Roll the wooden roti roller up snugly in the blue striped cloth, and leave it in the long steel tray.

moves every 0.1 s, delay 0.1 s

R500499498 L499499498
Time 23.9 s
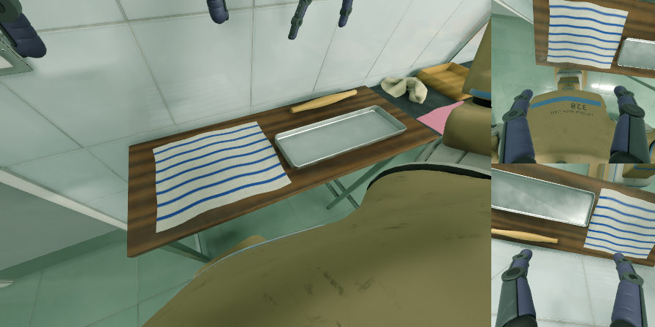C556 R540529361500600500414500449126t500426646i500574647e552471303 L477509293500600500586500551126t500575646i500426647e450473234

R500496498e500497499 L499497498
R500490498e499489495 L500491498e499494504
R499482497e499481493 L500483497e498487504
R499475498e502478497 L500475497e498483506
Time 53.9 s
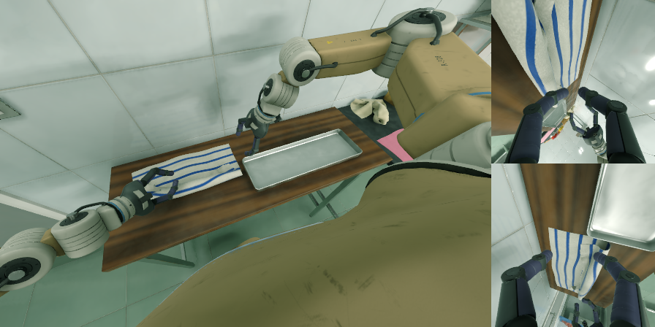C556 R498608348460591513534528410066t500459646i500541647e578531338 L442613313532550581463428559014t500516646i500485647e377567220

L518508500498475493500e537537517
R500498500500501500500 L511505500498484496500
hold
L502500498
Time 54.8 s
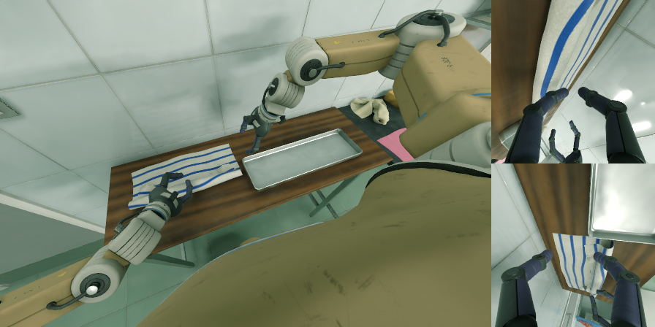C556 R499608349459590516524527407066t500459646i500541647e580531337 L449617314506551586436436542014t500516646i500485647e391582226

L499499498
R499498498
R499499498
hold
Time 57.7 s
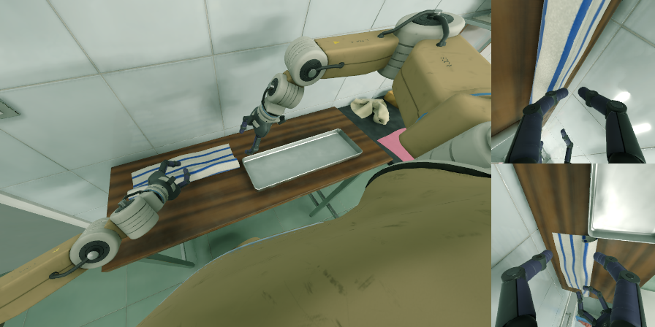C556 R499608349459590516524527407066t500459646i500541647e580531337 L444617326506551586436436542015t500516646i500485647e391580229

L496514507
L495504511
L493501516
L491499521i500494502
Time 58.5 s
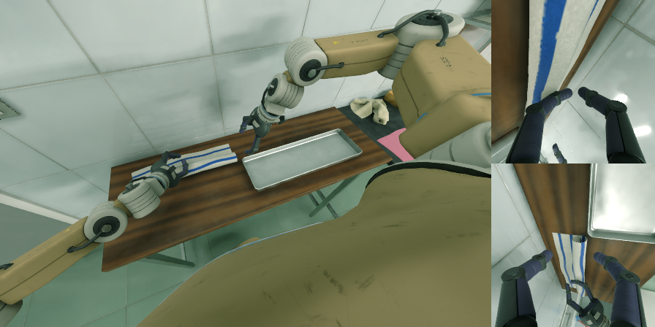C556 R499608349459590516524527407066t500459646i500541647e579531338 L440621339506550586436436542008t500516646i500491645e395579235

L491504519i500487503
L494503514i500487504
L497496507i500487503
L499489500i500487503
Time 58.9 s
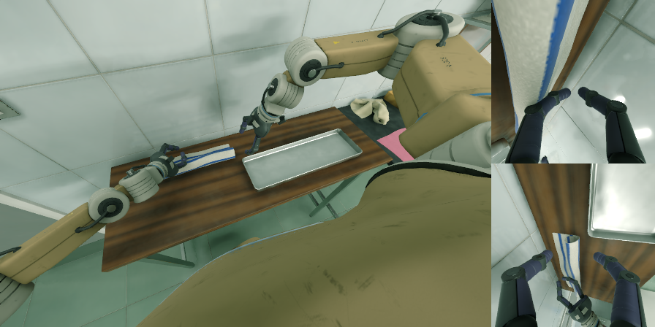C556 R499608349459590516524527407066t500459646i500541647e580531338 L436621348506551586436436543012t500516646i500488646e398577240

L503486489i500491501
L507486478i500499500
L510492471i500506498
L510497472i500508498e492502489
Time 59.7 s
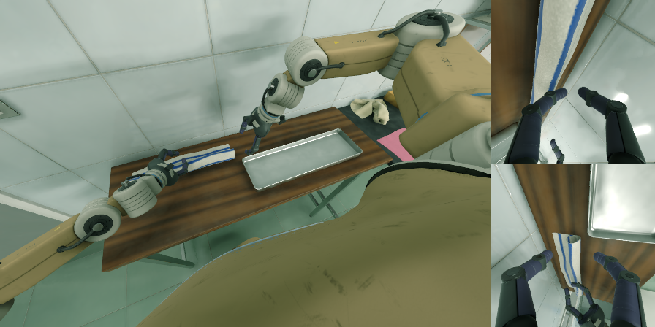C556 R499608349459590516524527407066t500459646i500541647e580531337 L440617337506551586436435542016t500516646i500484647e393577235

L500508499
L499516501
L497513505
L495504510
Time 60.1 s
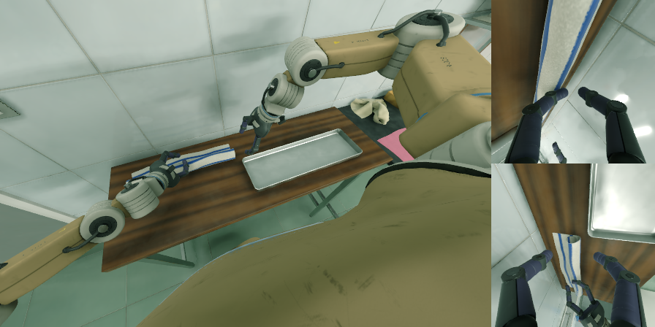C556 R499608349459590516524527407066t500459646i500541647e580531337 L440620337506551586436436542014t500516646i500485646e394579235

L492502515i500496502
L490500520i500494503
L490500522i500492503
L490502522i500491503
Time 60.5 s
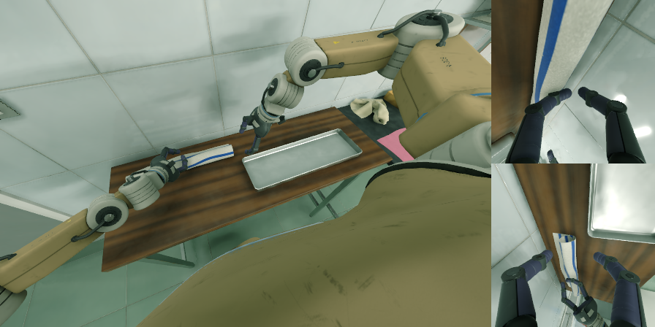C556 R499608349459590516524527407066t500459646i500541647e579531338 L438621344506550586436436542009t500516646i500490645e396578238

L491502521i500490503
L491503520i500489503
L492504518i500488503
L494502514i500488503
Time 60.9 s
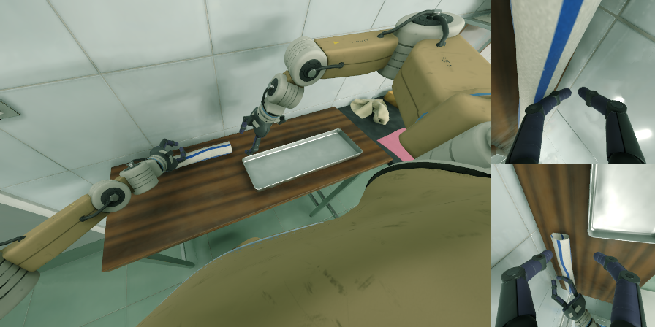C556 R499608349459590516524527407066t500459646i500541647e579531337 L434621354506551586436436542010t500516646i500490646e400575244

L497495507i500488503
R498498498 L498487500i500489502
R487499498501499500500 L493481490
R473500498501498500500 L485479480t500505500i500495499
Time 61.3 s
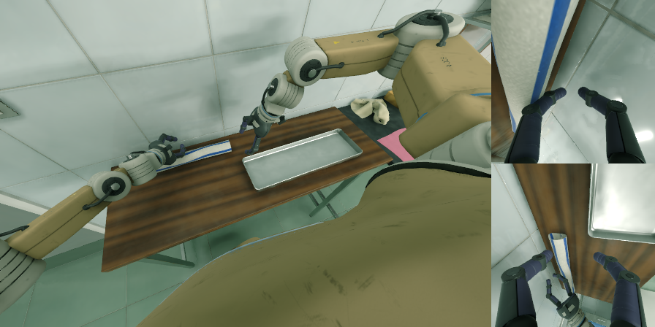C556 R499608349459590516524527407066t500459646i500541647e579531337 L432619357506551586436436543020t500516646i500479649e401573246

R458502498500497500500 L476479468t500517500i500489498
R449503497500496499500 L471479460t500522499i500485498
R445504497501496499500e444500503 L469483455e479496480
R445504497501496500500e444500498 L469487452e467491457
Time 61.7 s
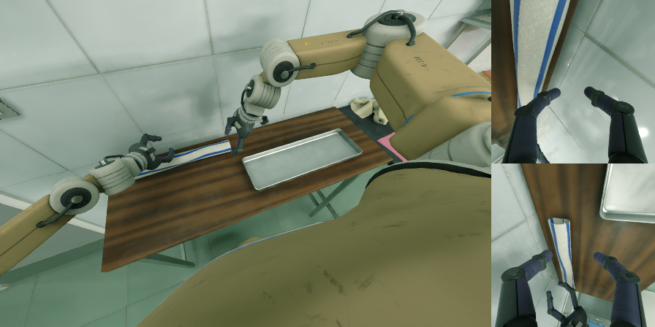C556 R483609349459590514528527408066t500459646i500541647e563531340 L424611346506551586436435542045t500530647i500469647e389571236

R445505495501497500500 L467490450t500502500i500497500e467487453
R446507493500498500500 L467491450
R447509491 L469492452
R448511490501499501500 L469492451
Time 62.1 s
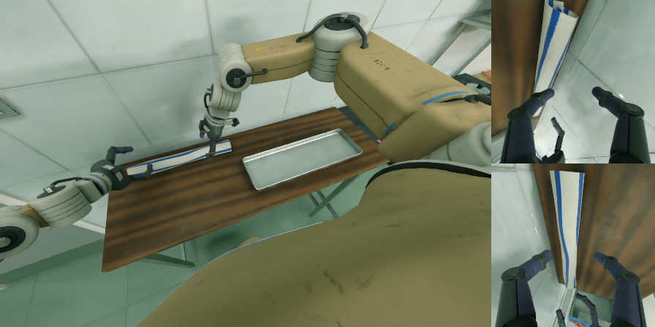C556 R460612347460591512533527409066t500459646i500541647e541532338 L410607326506550586436435542060t500538646i500462647e376567217

R459510490 L469492452
R471507492 L470492454
R486503496 L476493462
L483494472
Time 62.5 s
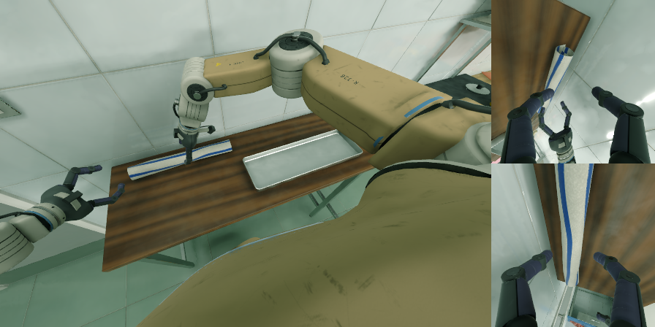C556 R442616344459591512534527410066t500459646i500541647e523536331 L397604306506551586436436542060t500538646i500462647e370559195

L491496485
L498498495
R501499500
hold
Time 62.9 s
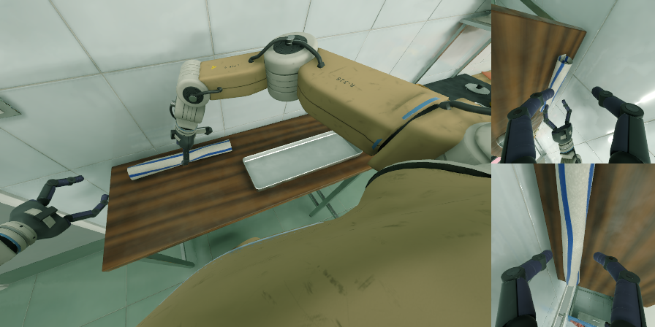C556 R440617344459590513533528410066t500459646i500541647e521537330 L392603299506551586436436542060t500538646i500462647e369554186

hold
hold
hold
R503498500 L502498500
R504498501 L503498501
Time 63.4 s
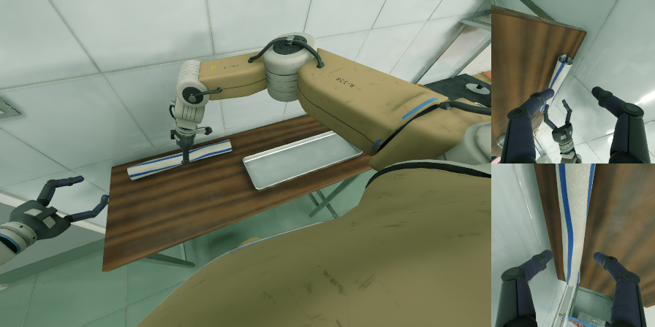C556 R440617344459590513533528410066t500459646i500541647e521537330 L392603299506551586436436542060t500538646i500462647e369554186

hold
hold
R502499499
hold
R502502500
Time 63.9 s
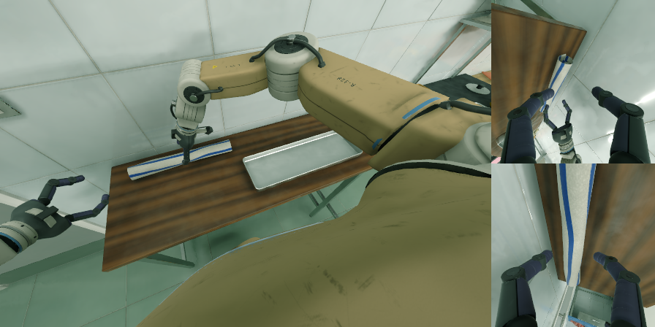C556 R441617344459590513533528410066t500459646i500541647e522537330 L392603299506551586436436542060t500538646i500462647e369554186

R501509503500499500500
R499516506500498500500
R498520507
R499522506500499500500
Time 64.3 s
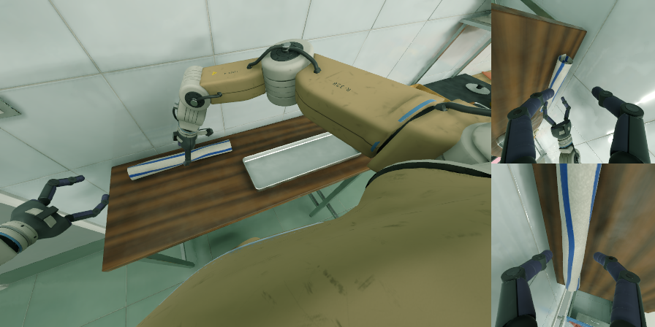C556 R440622346459590512535527410066t500459646i500541647e521539329 L392603299506551586436436542060t500538646i500462647e369554187

R500519505
R500514504
R501506501
hold
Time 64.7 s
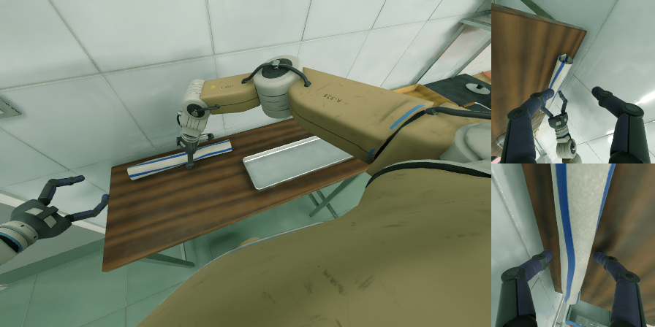C556 R439630348459591511536527411066t500459646i500541647e518545327 L392603299506551586436436542060t500538646i500462647e369554186

hold
R502499500t500510500i500491500
Rt500512500i500488500
Rt500512500i500488500
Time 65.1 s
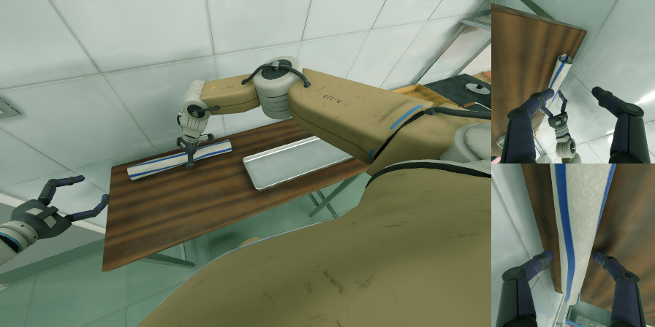C556 R439630348459590512535527411058t500463646i500537647e518545327 L392603299506551586436436542060t500538646i500462647e369554186

Rt500511500i500488500
R502498499t500507499i500490498
Rt500518494i500473491
Rt500530487i500457480
